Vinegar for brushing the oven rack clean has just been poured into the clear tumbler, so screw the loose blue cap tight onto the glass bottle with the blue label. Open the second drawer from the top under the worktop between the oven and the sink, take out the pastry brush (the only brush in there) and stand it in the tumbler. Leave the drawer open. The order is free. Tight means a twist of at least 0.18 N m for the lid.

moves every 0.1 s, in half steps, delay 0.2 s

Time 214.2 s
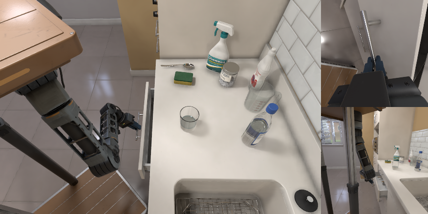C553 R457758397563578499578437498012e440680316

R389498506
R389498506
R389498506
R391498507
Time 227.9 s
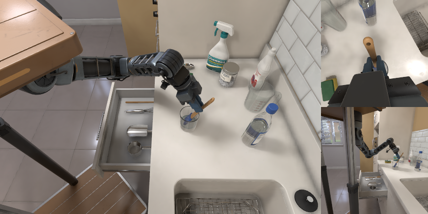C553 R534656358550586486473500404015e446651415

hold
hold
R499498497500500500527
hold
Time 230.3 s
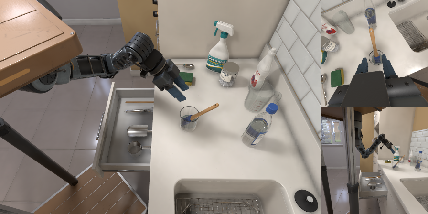C553 R517638362563576482473500404042e433652420

hold
hold
hold
R499498496
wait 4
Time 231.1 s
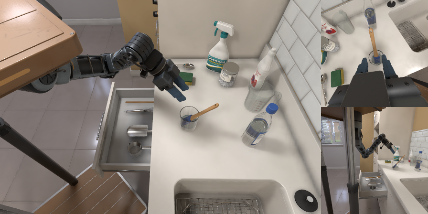C553 R518638362563576482473500404042e433652420

hold
hold
hold
hold
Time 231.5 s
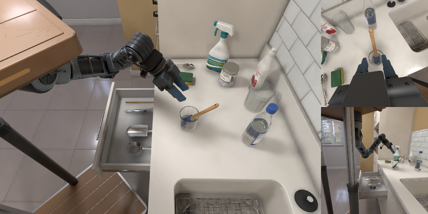C553 R518638362563576482473500404042e433652420

hold
hold
hold
hold
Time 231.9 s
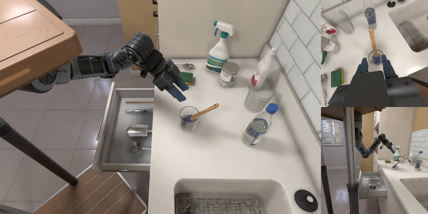C553 R518638362563576482473500404042e433652420

done
